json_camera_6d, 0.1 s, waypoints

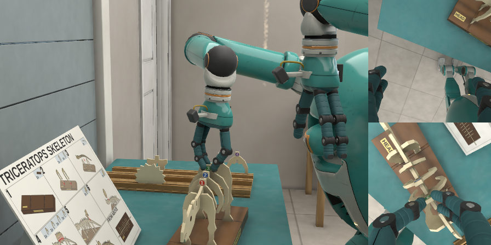R 60 94 1126, -9 97 20, -71 -21 67, 10, tips 0 -13 146, 12 10 148, -12 19 147. L 231 30 860, 1 98 19, -18 -19 97, 126, tips 0 75 145, 12 -74 147, -12 -74 147. Base. Camera 485, 0 -98 -18
{"right": {"position": [0.060, 0.094, 1.126], "rotation": [-0.696, 0.085, -0.713, -0.713, -0.206, 0.671], "gripper": 0.010, "thumb": [0.000, -0.013, 0.146], "index": [0.012, 0.010, 0.148], "middle": [-0.012, 0.019, 0.147]}, "left": {"position": [0.231, 0.030, 0.860], "rotation": [-0.984, 0.039, -0.175, -0.179, -0.187, 0.966], "gripper": 0.126, "thumb": [0.000, 0.075, 0.145], "index": [0.012, -0.074, 0.147], "middle": [-0.012, -0.074, 0.147]}, "base": [0.000, 0.000, 0.000]}

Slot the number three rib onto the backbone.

{"right": {"position": [0.061, 0.095, 1.127], "rotation": [-0.696, 0.083, -0.713, -0.713, -0.201, 0.672], "gripper": 0.000, "thumb": [0.000, -0.003, 0.142], "index": [0.012, -0.006, 0.141], "middle": [-0.012, 0.019, 0.147]}, "left": {"position": [0.231, 0.030, 0.860], "rotation": [-0.984, 0.033, -0.175, -0.178, -0.179, 0.967], "gripper": 0.126, "thumb": [0.000, 0.075, 0.145], "index": [0.012, -0.074, 0.147], "middle": [-0.012, -0.074, 0.147]}, "base": [0.000, -0.001, -0.001]}
